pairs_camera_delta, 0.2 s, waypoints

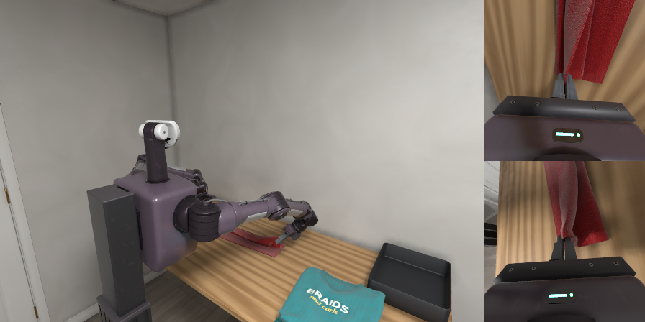R 188 413 1288, -68 66 32, 60 24 76, 3. L -214 337 1587, 18 87 47, -54 48 -69, 3. Base. Camera 779, 0 -97 -24

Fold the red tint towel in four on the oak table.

R: position x=+0 y=+0 z=+0 rotation rx=+0.1 ry=-0.1 rz=-0.1 grip=-3 | L: position x=+0 y=+1 z=+0 rotation rx=-0.1 ry=-0.1 rz=+0.1 grip=-3 | base forward=+0 left=+0 turn_left=+0.0
